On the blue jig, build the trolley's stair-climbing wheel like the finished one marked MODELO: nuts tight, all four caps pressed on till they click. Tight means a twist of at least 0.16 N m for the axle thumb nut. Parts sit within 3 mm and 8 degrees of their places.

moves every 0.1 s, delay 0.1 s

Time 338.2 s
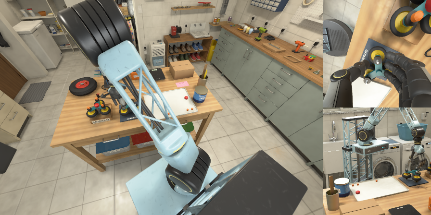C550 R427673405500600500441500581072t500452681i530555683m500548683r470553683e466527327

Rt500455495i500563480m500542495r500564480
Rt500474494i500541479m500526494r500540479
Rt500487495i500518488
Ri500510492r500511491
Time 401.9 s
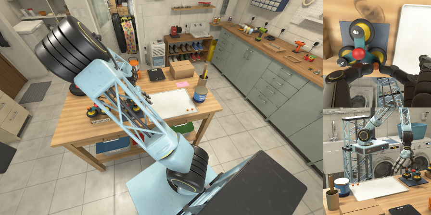C550 R452679412500600500597500525014t500478656i530615665m500515657r470615664e450536322

R500494500t500495499
R500485500i500501499m500504500r500501499
R504477500500501500500t500499501i500505496m500505502r500505496
R522479502500504500500t500500502i500507494m500505502r500507495e510490495
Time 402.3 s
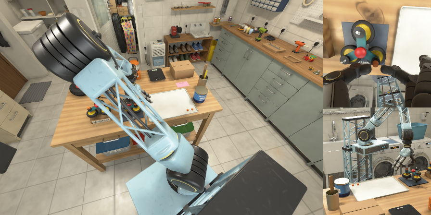C550 R453672412500600500597500523024t500474655i530617663m500521658r470618662e453533320

R542488503500507500500i500507494m500504502r500507495
R553497504500509500500t500500502i500505496r500504496
R556503504499510500500i500504497m500502501r500502498
R556506504499510500500r500503498
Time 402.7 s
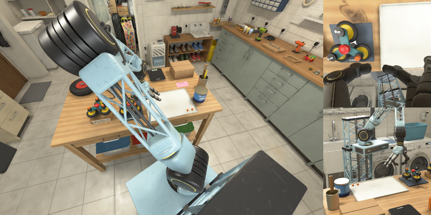C550 R473671413500600500599500512027t500474657i530624657m500524659r470621660e459530324

R556507504500510499500r500505496
R556508504500510499500r500503497e511502520
R555508503500509499500r500501499e512503522
R555508504500509500500e514503523
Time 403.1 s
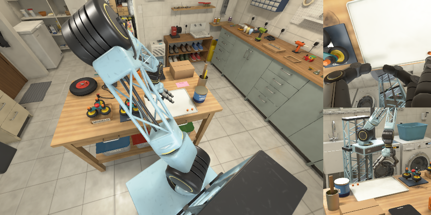C550 R497674415500600500600500497027t500474658i530625657m500524660r470625657e466530333

R556508504500510500500
R556508504500510499500
R555508504500509499500
R555508504500509499500
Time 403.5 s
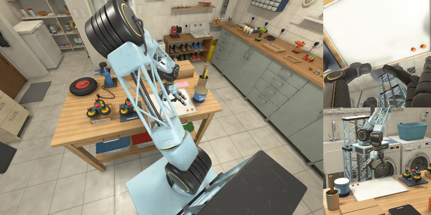C550 R522677416500600499598500483027t500474658i530625657m500524660r470625657e474532344

R556508504501510499500
R554509504501510500500
R552510503500509500500
R550512503500508499500e519515529
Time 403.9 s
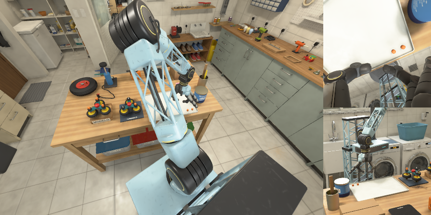C550 R548682418500600499594500467027t500474658i530625657m500524660r470625657e484536357

R547513503500508499500e519516528
R543516503500508499500e521517528
R538520503500507500500e521517527
R525522502501504500500e516516522
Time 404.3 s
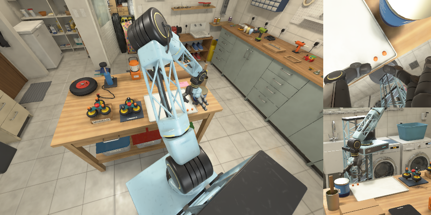C550 R564689419500600499591500458027t500474658i530625657m500524660r470625657e493543369

R513521500501502499500e510513515
R504513499
hold
hold
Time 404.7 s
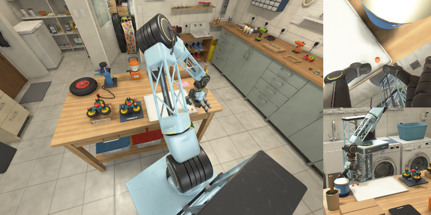C550 R568695419500600500590500456027t500474658i530625657m500524660r470625657e496547373

R500499500500500500500
hold
hold
hold
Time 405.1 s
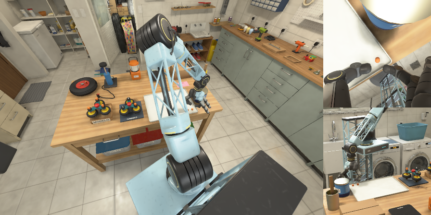C550 R568694419500600500590500456027t500474658i530625657m500524660r470625657e496547373

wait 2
R500508498
R501516497
R501520498
R500519500
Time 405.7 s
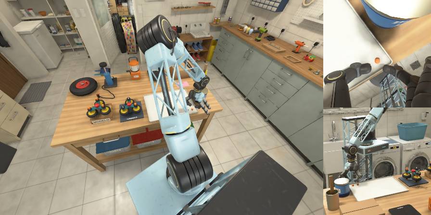C550 R568699418500600500590500456027t500474658i530625657m500524660r470625657e498549376

R500516500
R500511500
R500506499
hold
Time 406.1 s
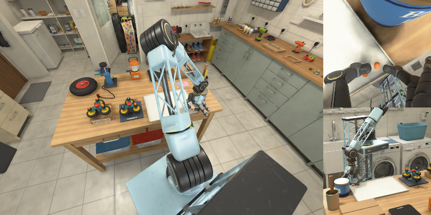C550 R568705418500600499590500456027t500474658i530625657m500524660r470625657e499552379

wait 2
Rt500504500m500497500
Rt500505500m500495500
hold
Rt500504500m500495500
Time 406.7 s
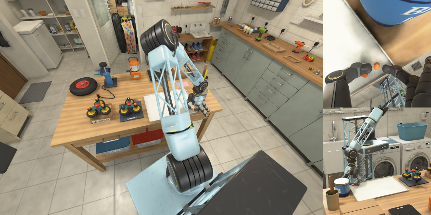C550 R568705418500600500590500456021t500477658i530625657m500521660r470625657e499552379

Rm500495500
Rt500503500
Rt500503500m500495501
Rt500499499m500500501
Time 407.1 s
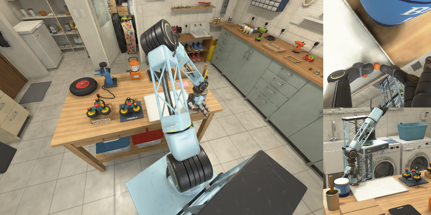C550 R568705418500600500590500456013t500480658i530625657m500516660r470625657e499552379

Rt500500498i500498501m500498498r500498501
Rt500502498i500495505m500495496r500493506
Rt500504498i500493506m500493496r500493506
Ri500492506r500492506
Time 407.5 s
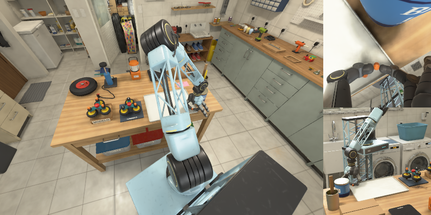C550 R568705418500600500590500456011t500480657i530621660m500514659r470620661e499552379

R500498500t500505498i500492506r500492506
R500497500i500492506m500495498r500492506
R500495500i500492505r500492505
R500495500t500503499i500492505m500495499r500492505
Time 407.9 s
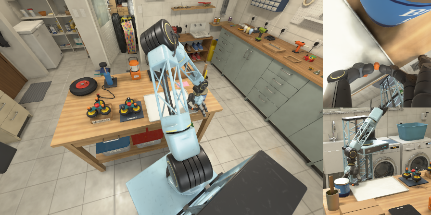C550 R568704418500600500590500456011t500481657i530610668m500515659r470610668e499551378

R500491500i500494504m500496499r500493504
R499485500r500497502
R497474500t500504499i500499500m500496498r500499500
R495462500i500501499r500502499e487481480
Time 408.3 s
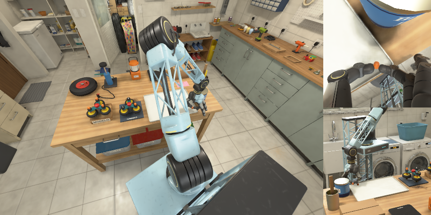C550 R567697418500600500590500456009t500481658i530605672m500514659r470604672e497547374

R489455501500499500500e483478474
R481454502500498500500e481477469
R472458502499498500500i500499500m500495498r500499500
R463464502499497500500t500505497i500497502m500493497r500496502
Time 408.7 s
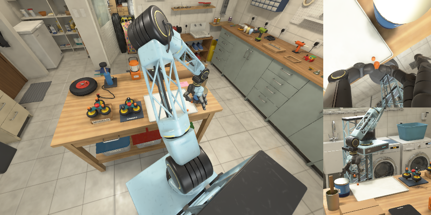C550 R560678419500600500591500458009t500481658i530606671m500514660r470606671e489537361

R455473504500496500500i500495503r500494503
R451481504500496500500i500493504m500492496r500493504
R449489504499496500500
R447495504499496501500i500495502r500495503
